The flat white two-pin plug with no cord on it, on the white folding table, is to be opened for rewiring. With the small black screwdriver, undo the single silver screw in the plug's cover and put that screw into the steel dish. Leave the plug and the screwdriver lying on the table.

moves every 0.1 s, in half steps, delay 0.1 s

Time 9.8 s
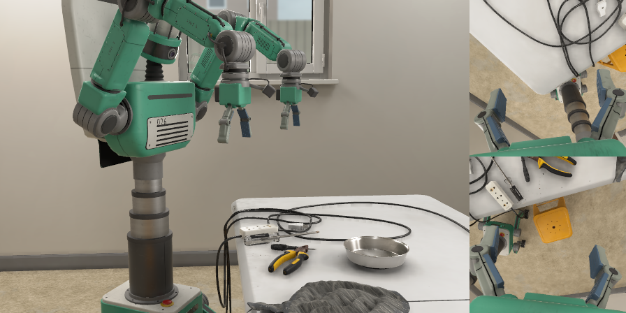C508 R502530536500600500460500408116e439442584 L546533651499600500460500408116e496444710

hold
hold
hold
hold
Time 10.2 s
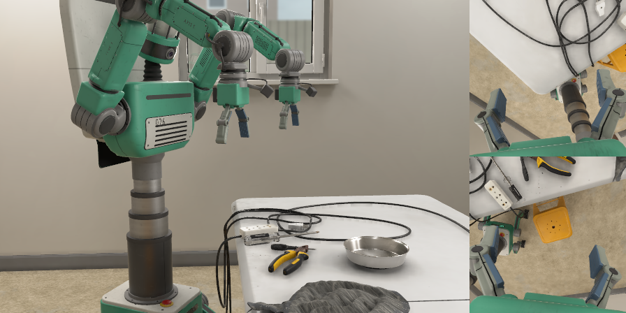C508 R501530535500600500460500408116e439442584 L546533650500600500460500408116e496444710

hold
hold
hold
R505508507500498500460 L497504497497504499460
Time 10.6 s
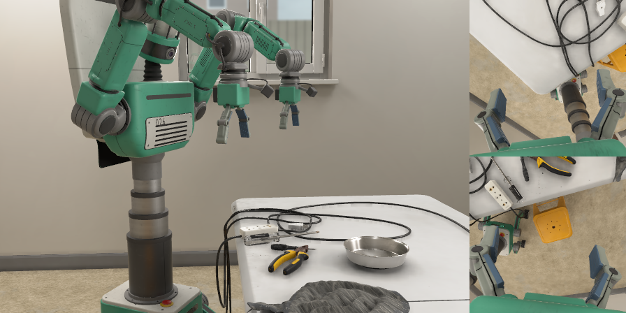C508 R501530536500600500460500408116e439442584 L546533650500600500460500408116e496444710

R511522511500494500460 L496512489494508496460
R523546515500490500460 L494526474490516491460
R534566521500486500500 L492538462484524487500
R542582526500482500460 L489552451479530485500
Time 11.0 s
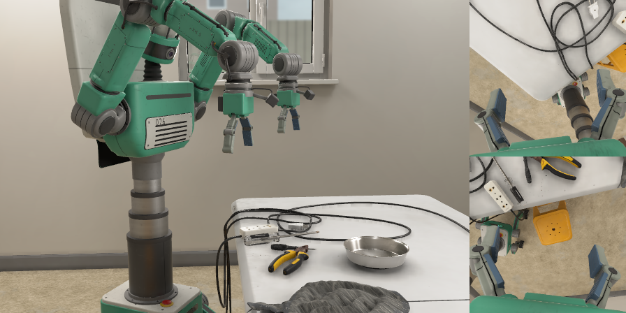C508 R505537538500600500465500406107e442444583 L545537646504600495452497412115e496444710

R546588529499480498460 L488558442476534483460
R546592529499480498460 L487560439476536482460
R546592529499478498500 L484560437475538480460
R548592529499478498500 L484562437473538480460
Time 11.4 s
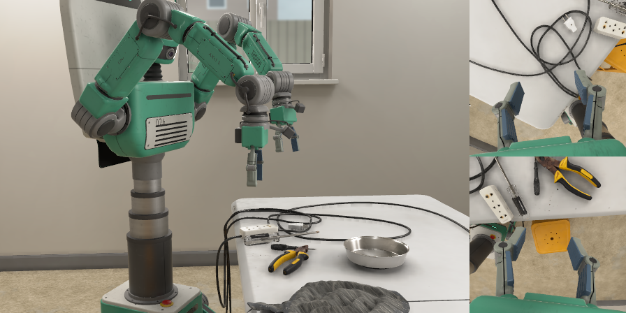C508 R515557543500600501479501402051e453454580 L542551633513596476431492428067e499448706

R546592529499480498500 L486562437473538480460
R543584528499482498500 L487562439475536480466
R538574526499482498500 L485562439475536480500
R526552518499488498500 L485560439473538480500
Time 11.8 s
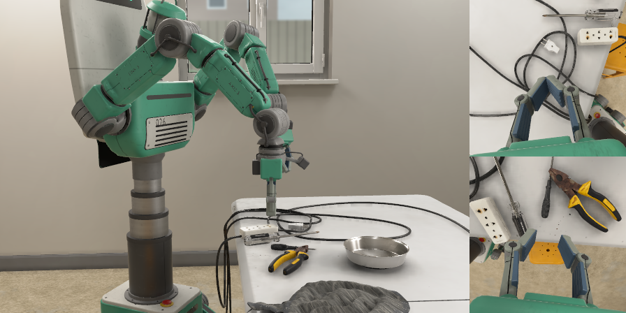C508 R525577549500600500494500400035e464467578 L539565619516588455413492452000e505455700

R515530511500492500500 L485560439476538482500
R507510506 L486552448478532483500
L487542456480526486500
L492530469486520491500
